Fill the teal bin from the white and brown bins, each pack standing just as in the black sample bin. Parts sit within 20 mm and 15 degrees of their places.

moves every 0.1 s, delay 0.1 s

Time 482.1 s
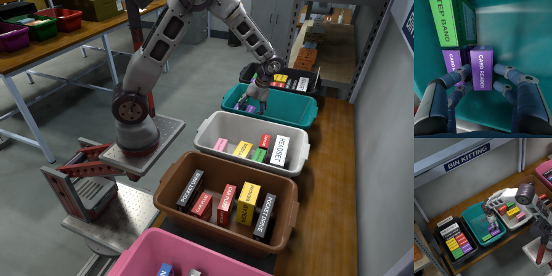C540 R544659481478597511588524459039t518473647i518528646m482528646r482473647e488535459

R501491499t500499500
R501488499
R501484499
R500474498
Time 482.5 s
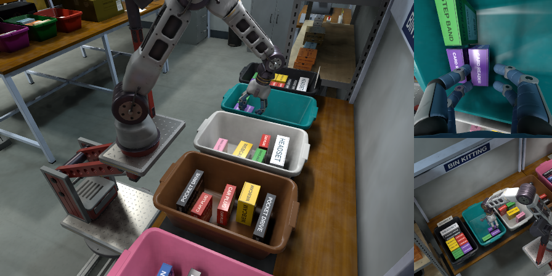C540 R544655481478597511588524459040t518472647i518528646m482528646r482472647e487534459

R496467490499501498500m500500501
R488464475497501494500
R481470460496500490500
R477482450495500487500
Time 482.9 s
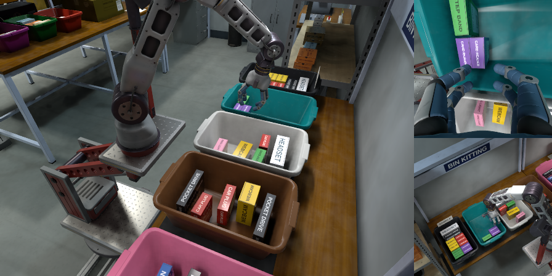C540 R541642474484598509589518458040t518472647i518528646m482528647r482472647e477528456

R475493445495500487500
R474497443495501488500
R475498442495501489500
R475499442495500491500
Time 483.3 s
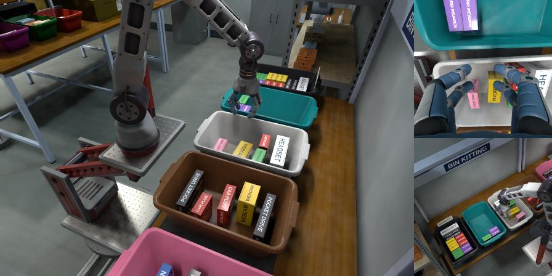C540 R532639452502600503590499457040t518472647i518528646m482528647r482472647e457520448

R475499442496500493500
R475499441497500494500
R475500441497501495500
R475500441497501497500
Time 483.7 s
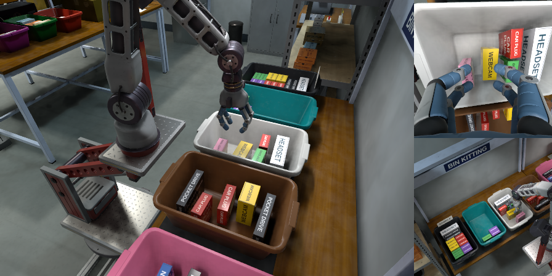C540 R521638428513599498589488457040t518472647i518528646m482528647r482472647e442517444

R475501441
R476501441
R476501441499500502500
R476501441500500503500
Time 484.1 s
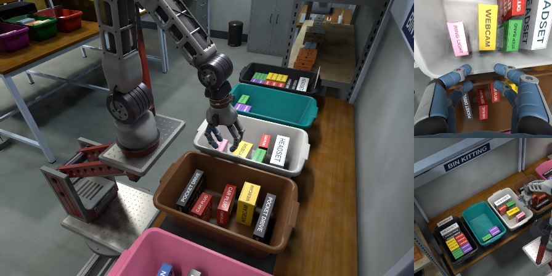C540 R511638404515599497589485456040t518472647i518528646m482528647r482472647e437516441

R476501440500500505500
R476502440501501506500
R478504442501501507500
R480508447501500508500
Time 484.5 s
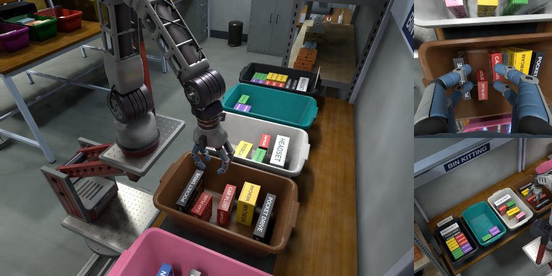C540 R500639380509600498589491456040t518472647i518528646m482528647r482472647e441517434

R483512456501500508500
R489515471
R495515485500500503500
R499510495
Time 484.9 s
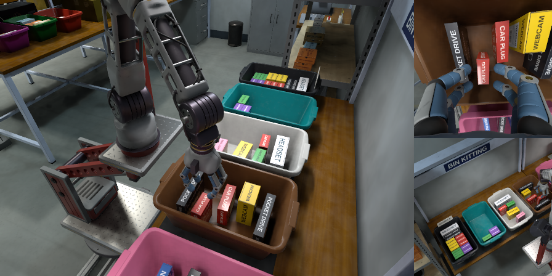C540 R494644365501600500590500455040t518472647i518528646m482528647r482472647e448520422

R500506498
R500502500
hold
hold
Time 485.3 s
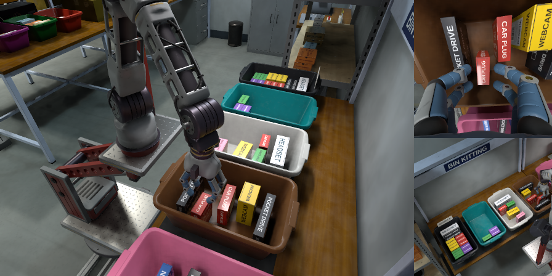C540 R494646364499600500590500456040t518472647i518528646m482528647r482472647e449521420

hold
R500506500
R500513500
R501518500
R500517501
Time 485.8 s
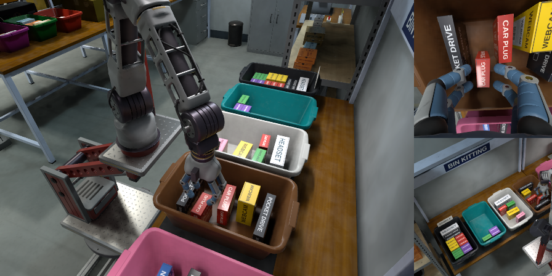C540 R494650364499600500590500456040t518472647i518528646m482528647r482472647e450522418

R500515500
R500513500
R500512500
R500509500
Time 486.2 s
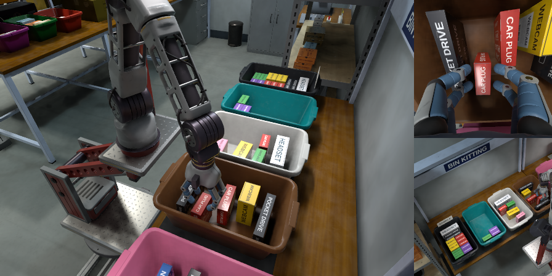C540 R494656364499600500590500456040t518472647i518528646m482528647r482472647e453524415

R500506500
hold
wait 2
Rt500504500i500497501m500496500r500504500
Rt500505500i500496501m500494500r500505500
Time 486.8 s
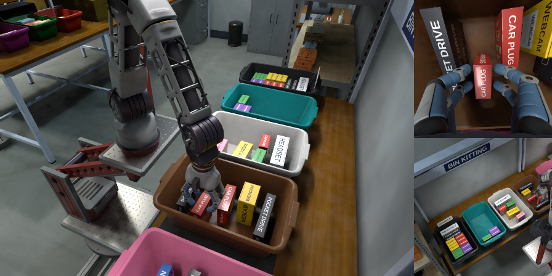C540 R494658364499600500590500456040t518472647i518528646m482528647r482472647e455524413

Rt500505500r500505500
Rt500505500i500494500m500494500r500505500
Rt500502499i500497499m500497499r500503499
Rt500505498i500492497m500492497r500508497
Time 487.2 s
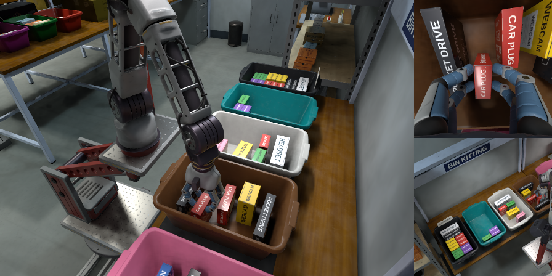C540 R494658364499600500590500456031t518477647i518524647m482523647r482476647e455524413

Rt500508497i500488496m500487495r500513496
Rt500509497i500487496m500486495r500513496
R500494500r500513496
R500484500
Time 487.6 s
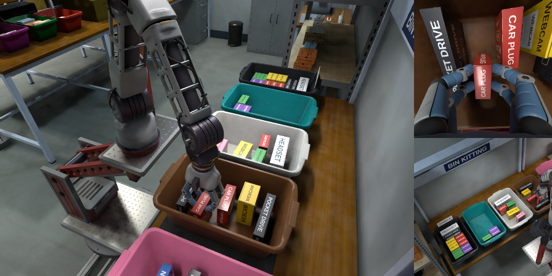C540 R494658364499600500590500456028t518478646i518522646m482521646r482478646e455524413

R500469500
R500455500
R501443500500499499500
R502438502500498499500
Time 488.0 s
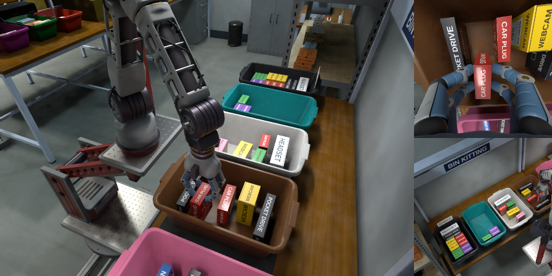C540 R494643364500600500590500456028t518478646i518522646m482521646r482478646e449521420

R506439510500491498500
R513445522499482497500
R520458536497471495500
R526475547495462493500
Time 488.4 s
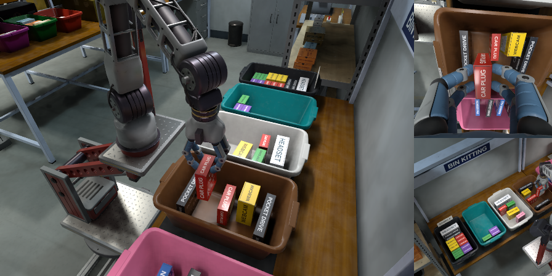C540 R498619370504600499596496472028t518478646i518522646m482521646r482478646e439517433

R529489553494456492500
R531496555493454493500
R532499556492454495500
R533500557492454497500
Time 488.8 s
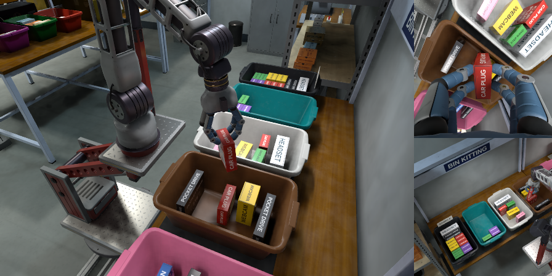C540 R510615391515599495593487534028t518478646i518522646m482521646r482478646e430516444

R533500557492454499500
R533500556492454501500
R534500556493454503500
R534501556494454505500
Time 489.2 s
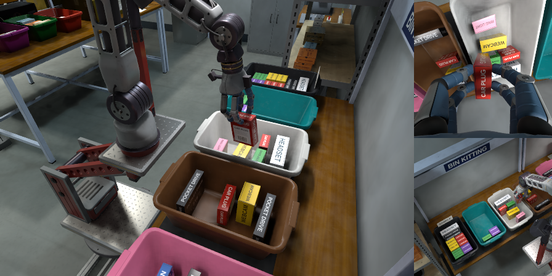C540 R524614414519598494553495585028t518478646i518522646m482521646r482478646e429516446

R534501556495454506500
R534502556496453507500
R535502556498453509500
R535502556500453510500
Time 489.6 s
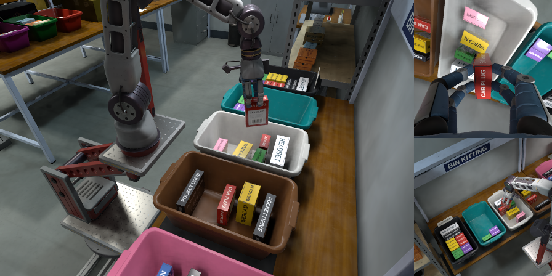C540 R537615437512599497489504599028t518478646i518522646m482521646r482478646e440517445

R535503555503454511500
R534504555506454512500
R532509552507457512500
R529517546508461511500
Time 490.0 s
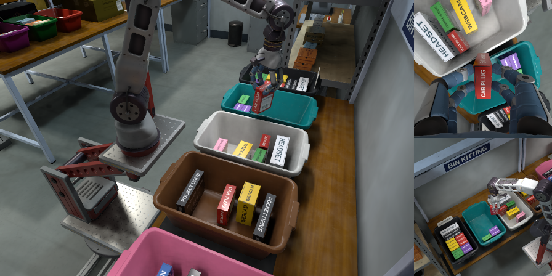C540 R551616460494600504431493572028t518478646i518522646m482521646r482478646e463522449

R522523534508471508500
R513524519505483504500
R504517508503493501500
R501510502
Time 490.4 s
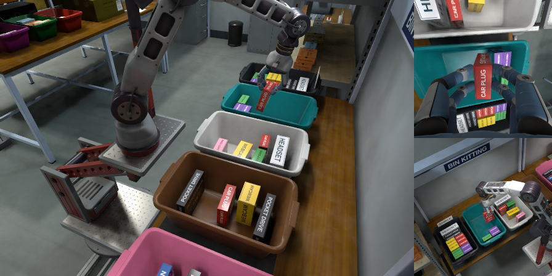C540 R559624472482598508412480542028t518478646i518522646m482521646r482478646e481531454

R500504500
R500501500500500500500
R500501500
hold
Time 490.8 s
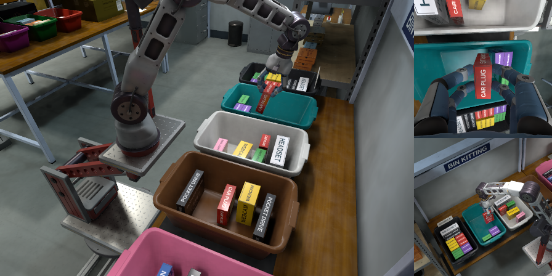C540 R559626473482598509411480542028t518478646i518522646m482521646r482478646e483531454

hold
hold
R498508501
R495517503
R492528506500499501500
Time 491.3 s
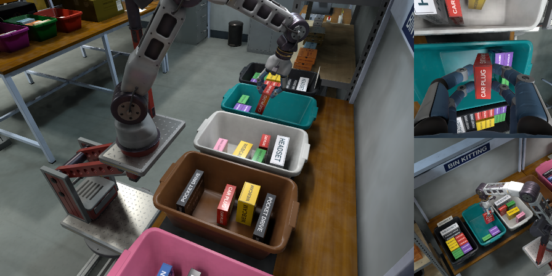C540 R558629473482598509411480542028t518478646i518522646m482521646r482478646e483531454

R489534507501499501500
R489538507
R489536506
R492535506
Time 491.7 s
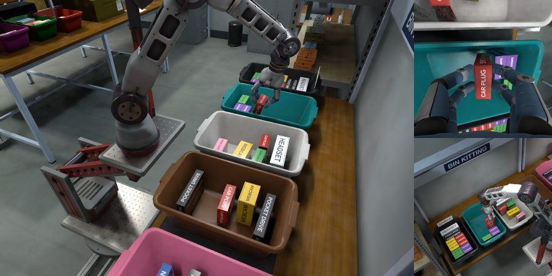C540 R554642476481598509411478541028t518478646i518522646m482521646r482478646e485533456

R494532504
R496525503
R497518502
R499512501
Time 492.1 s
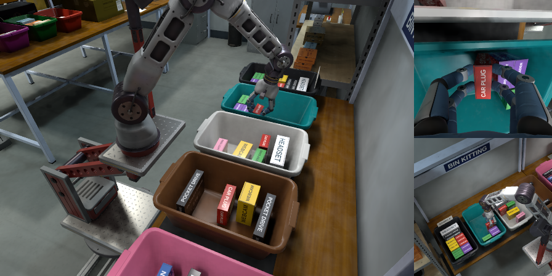C540 R552655477481598509411478541028t518478646i518522646m482521646r482478646e489536458

R499509500
R499505500
hold
hold
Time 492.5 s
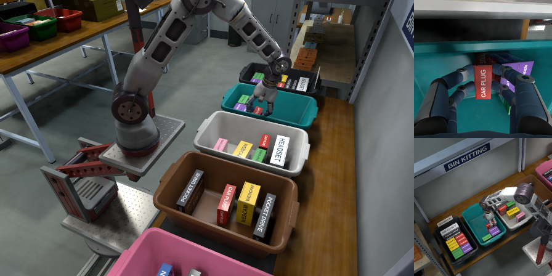C540 R551658478481598509411479541028t518478646i518522646m482521646r482478646e491537458

R500501501500499501500t500504499i500494498m500494498r500507498
Rt500501500i500499500m500499500r500501500
R500501500t500499500i500501500m500501500r500499500
hold
Rt500499500i500501500m500501500r500499500
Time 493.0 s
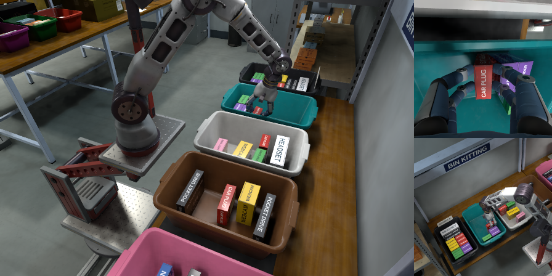C540 R551658478480598509411478540031t518477646i518524647m482523647r482477646e491537458

Rt500499500r500499500
Rt500498500i500502500m500502500r500498500
hold
R500497500r500499500
R501493500t500499500m500501500
R501489500m500501500
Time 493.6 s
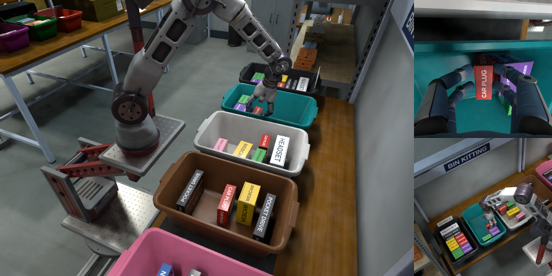C540 R551658478480597509411478540035t518475646i518526647m482525647r482474646e491537458

R501488499r500499500
R500481497499503499500
R500472495498507498500
R498467487497518495500
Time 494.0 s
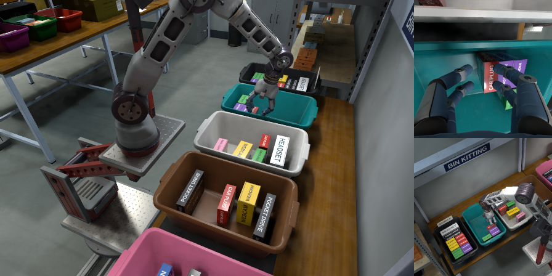C540 R552652477480598509411478541036t518474646i518526647m482526647r482474646e489535457

R496469477494532491500
R493476469494542487500t500499500
R493486467495545486500
R493494465498546486500
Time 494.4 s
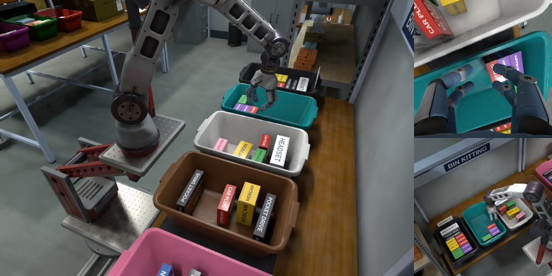C540 R550640469496600507433492574036t518474646i518526647m482526647r482474646e474527453

R493497466501547487500
R493498465504548488500
R494499465507548489500
R494500465509547490500
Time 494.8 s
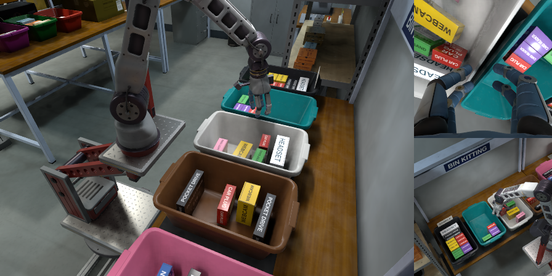C540 R548638455518598503492498600037t518473646i518526647m482526647r482474646e461521448

R494500464511547492500
R494500464513547494500
R495500463515547496500
R495501463516547498500
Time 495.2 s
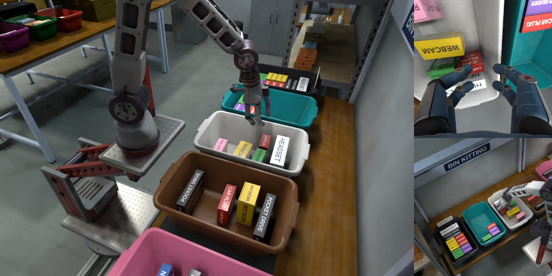C540 R546638440531595501555481581037t518473646i518526647m482526647r482474646e453519444

R495502463516546500500
R495503464516546502500
R495505463517546504500
R496509464516545505500
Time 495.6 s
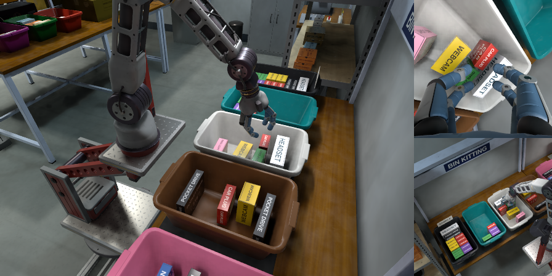C540 R544639425533595502592468525037t518473646i518526647m482526647r482474646e453519440

R496516466515543505500
R497521474512534505500
R497522484507521503500
R499517493502510501500
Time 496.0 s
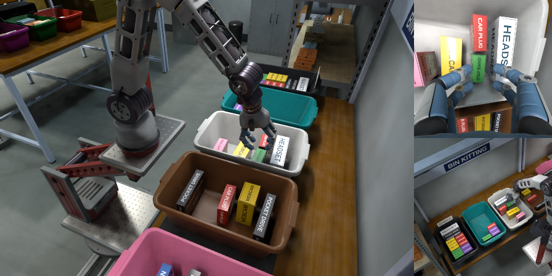C540 R542645411528596504590476463037t518473646i518526647m482526647r482474646e459521434

R499510498
R500504500
R500502500
hold
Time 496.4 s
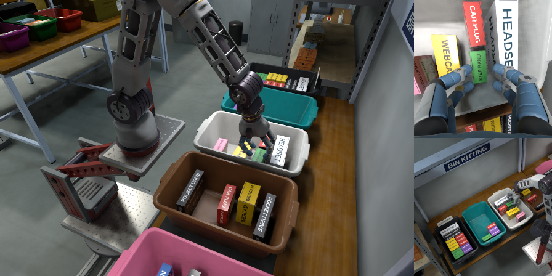C540 R541649410527596504586477454037t518473646i518526647m482526647r482474646e462522432

hold
hold
R499508500t500496500i500504500m500504500r500496500
R499517499
R499522499500500501500i500504500m500504500
